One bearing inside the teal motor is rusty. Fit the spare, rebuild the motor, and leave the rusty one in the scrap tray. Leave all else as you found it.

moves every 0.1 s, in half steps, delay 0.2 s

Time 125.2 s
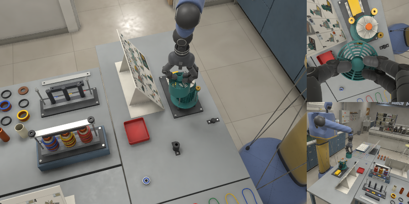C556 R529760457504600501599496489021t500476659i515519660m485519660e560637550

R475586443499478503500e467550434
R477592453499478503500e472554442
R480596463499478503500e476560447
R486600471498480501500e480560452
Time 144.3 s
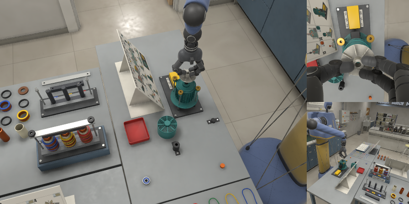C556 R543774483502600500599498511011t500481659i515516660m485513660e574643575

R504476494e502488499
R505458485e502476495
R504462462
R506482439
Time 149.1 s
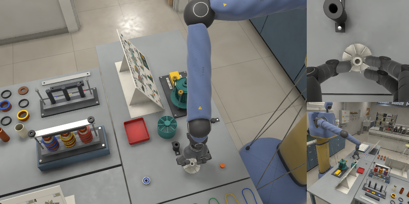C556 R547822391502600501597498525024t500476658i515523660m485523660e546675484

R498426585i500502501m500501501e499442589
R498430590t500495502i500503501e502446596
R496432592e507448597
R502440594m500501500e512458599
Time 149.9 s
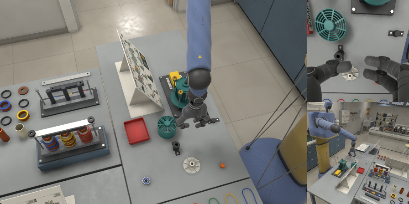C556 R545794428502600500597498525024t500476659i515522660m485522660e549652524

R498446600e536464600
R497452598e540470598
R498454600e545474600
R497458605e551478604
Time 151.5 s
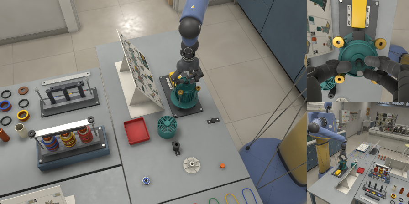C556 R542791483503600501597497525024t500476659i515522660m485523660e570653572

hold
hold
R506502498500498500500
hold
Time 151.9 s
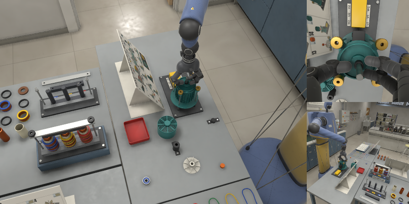C556 R542792483502600501597497525024t500476658i515522660m485523660e570654572

Rt500505500i500495500m500495500
R503496501
Rt500505500i500495500m500495500
Rt500503500i500495500m500495500
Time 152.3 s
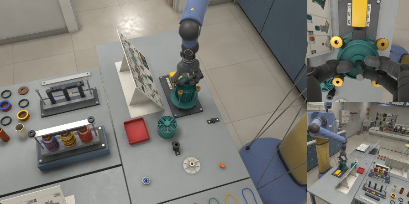C556 R543793483502600501597497526020t500478659i515521660m485521660e570654572

Rt500503500i500495500m500495500
Rt500503500i500495500m500495500
Rt500498500i500495500m500495500
Rt500500499i500500499m500499499
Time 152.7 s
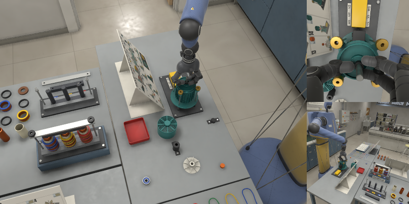C556 R543792483502600501597497526010t500482659i515515660m485515660e570654572

Ri500500499
Rt500503499i500499499m500499499
hold
hold
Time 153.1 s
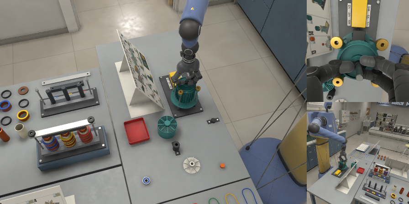C556 R543792483502600501597497526010t500481658i515514660m485514660e570654572

R504490498
R504482498
R504470498
R504460498
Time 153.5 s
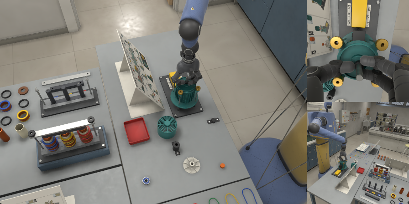C556 R543792483502600501597497526009t500482658i515513660m485513660e570653572

R502454499
R502454499
R503458497
R503462497e507480506
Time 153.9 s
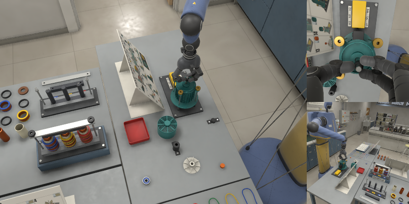C556 R543784483502600501597498526008t500482658i515513660m485513660e572650574

R501476497
R501488497
hold
hold
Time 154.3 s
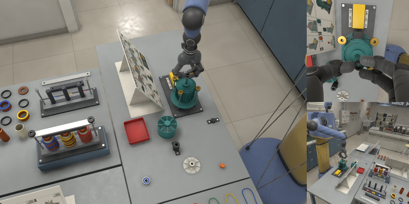C556 R543778483502600501597498526008t500482658i515513660m485513660e573647575

R500482494
R493468483
R478472462
R463490440
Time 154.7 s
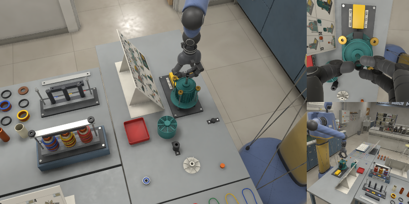C556 R542776482502600501597497526008t500482658i515513660m485513660e572645574

R451512421
R444528410e445514408
R444538410e448520404
R443540413e453526407
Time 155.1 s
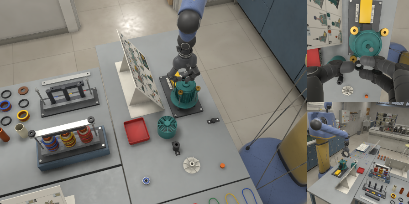C556 R534776469503600501597497526008t500482658i515513660m485513660e563646558

R446544416e459530415
R446546416
R446550416
R446554416
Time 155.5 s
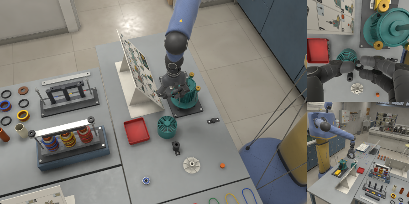C556 R521785451503600501597496526008t500482658i515513660m485513660e553651537

R447554418
R450556419
R449558422e483546399
R449560423
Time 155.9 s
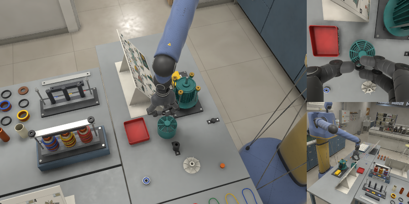C556 R509797434504600501597496526008t500482658i515513660m485513660e547661516

R451562423
R452564425
R454570428499502503500
R455572432
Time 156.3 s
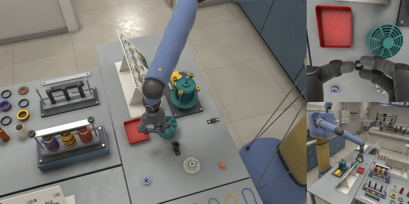C556 R499810417504600501596496526008t500482658i515513660m485513660e545671494

R461576440
R468574453500500504500
R482564473
R494546491
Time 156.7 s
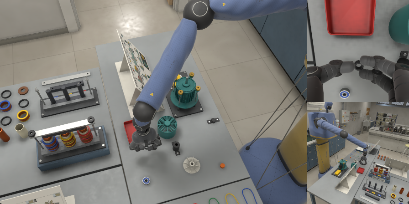C556 R489826404504600501597496525008t500482658i515513660m485513660e549686473

R500532500
R503522503
R503510501
hold
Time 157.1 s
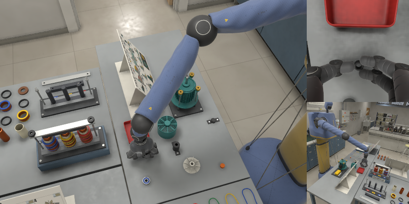C556 R488836401503600501597497525008t500482658i515513660m485513660e550692469

hold
hold
Rt500501500i500500499m500500499
Rt500498500i500504500m500504500
Rt500495500i500508500m500508500
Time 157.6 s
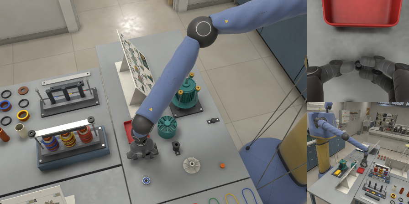C556 R488837401503600501597497525008t500482658i515513660m485513660e550693469

Rt500494501i500509501m500509501
hold
Rt500496500
Rt500497500
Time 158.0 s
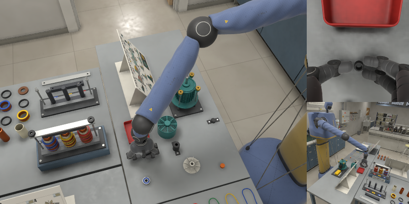C556 R488837401502600501597497525021t500478658i515521660m485521660e550693469

hold
Rt500500501
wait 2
R504476498
R504454498
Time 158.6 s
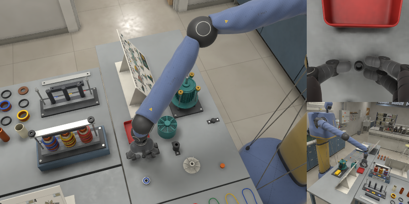C556 R487837401502600501597497525024t500476659i515523660m485523660e550693469

R502444499
R504454498
R502472499e501488491
R502488499e503496486
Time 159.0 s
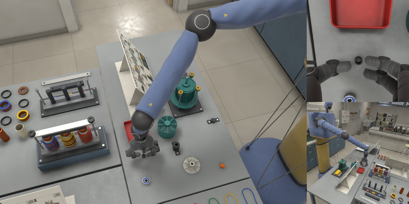C556 R488828401502600501597498525024t500476659i515523660m485523660e549686473

hold
hold
hold
Rt500493507i500508507m500508507
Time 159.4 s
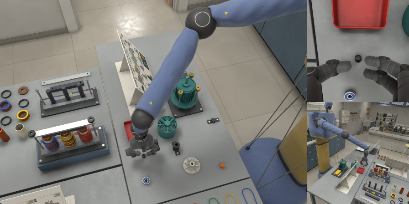C556 R488827401503600501597497525024t500476659i515523660m485523660e548685472

Rt500474517i500529518m500529518
Rt500448519i500546519m500546519
Rt500443511i500553511m500553511
Rt500461502i500537502
Rt500479496i500524497m500524497
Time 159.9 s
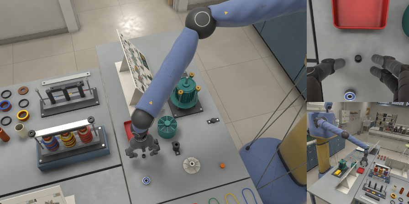C556 R488827401503600501597497525095t500440679i515557680m485557680e548685472

Rt500492498i500511498
hold
hold
R504476498t500505500i500496500m500496500
